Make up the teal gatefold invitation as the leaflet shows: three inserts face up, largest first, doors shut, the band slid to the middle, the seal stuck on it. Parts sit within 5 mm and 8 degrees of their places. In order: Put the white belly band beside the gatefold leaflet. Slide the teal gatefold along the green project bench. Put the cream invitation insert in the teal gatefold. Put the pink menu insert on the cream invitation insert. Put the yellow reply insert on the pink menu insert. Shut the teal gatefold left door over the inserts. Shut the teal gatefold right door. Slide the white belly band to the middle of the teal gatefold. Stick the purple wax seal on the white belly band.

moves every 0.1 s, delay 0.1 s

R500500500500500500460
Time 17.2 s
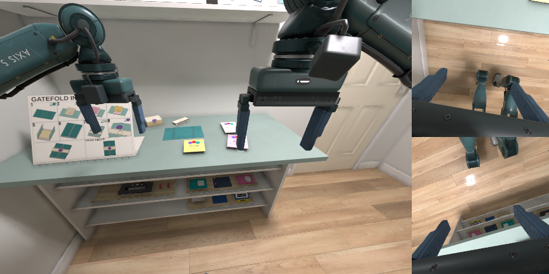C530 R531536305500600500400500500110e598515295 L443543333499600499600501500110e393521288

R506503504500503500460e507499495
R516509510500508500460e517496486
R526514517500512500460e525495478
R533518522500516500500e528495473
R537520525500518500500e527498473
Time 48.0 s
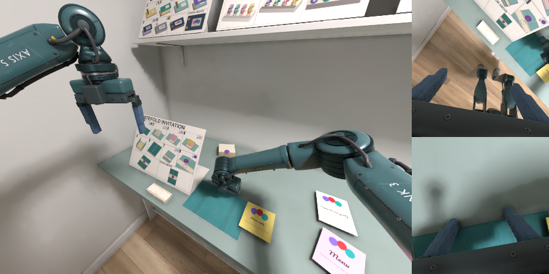C530 R525632357520592533586499449080e573543311 L443543333499600499600501500110e393521288

R481503470499500501500e489499502
R480504470e488499502
R483504473e490501502
R487504479e493502501 Le500498500
R490504485
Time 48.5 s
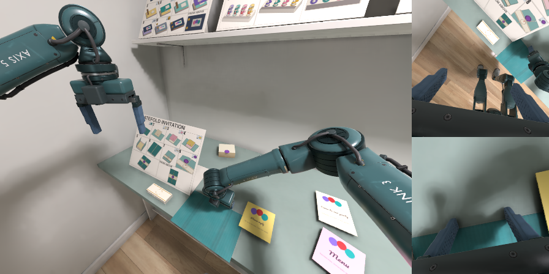C530 R517633343520592533586500449080e569543311 L443544333499600499600501500110e392521288

R495503492
R498502498
R500500501
R501500502
hold
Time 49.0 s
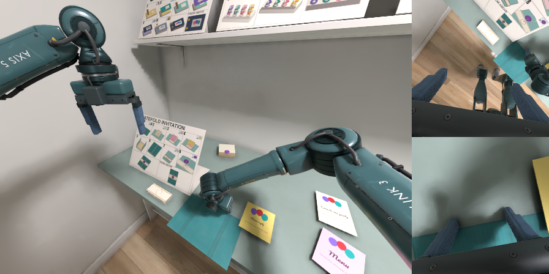C530 R515633339520593532586500449080e568542311 L443544333499600499600501500110e392521288

hold
hold
R502486501500500500530
R507474500499500500500
R523471499498500501500
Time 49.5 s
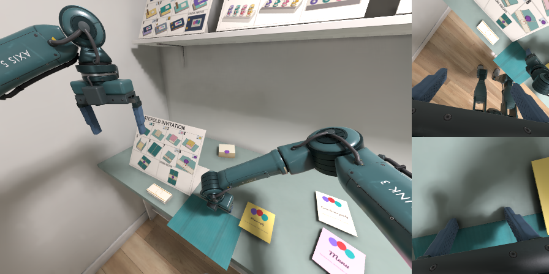C530 R516631340519593532586500449083e569541311 L443544333499600499600501500110e392521288

R539477497496500503500
R550486497495500503500e551485482
R553493497496500503500e550490478
R554496496496500502500e549495475
R554497496495500502500e547498472
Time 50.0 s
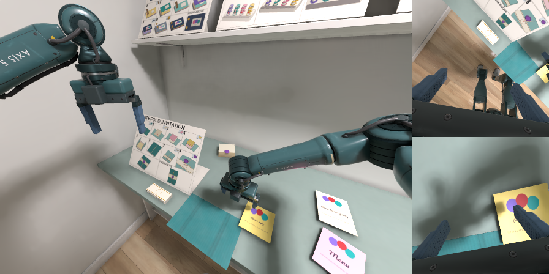C530 R536620339515595526586500449110e591532304 L443543333499600499600501500110e393521288

R554498497495500503500e542498470
R554499496495500503500
R554498497496500502500e538506465
R555499496496500502500e536514463
R555499497496500502500e530511464
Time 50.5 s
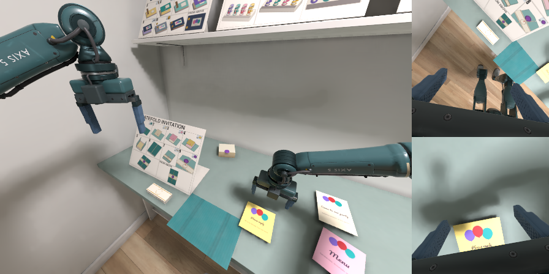C530 R565618337510598518586500449110e614532287 L443543333499600499600501500110e393521288

R554501496495500502500
R554501497495500502500
R554501496496500502500
R554502496496500502500
R554502497496500503500
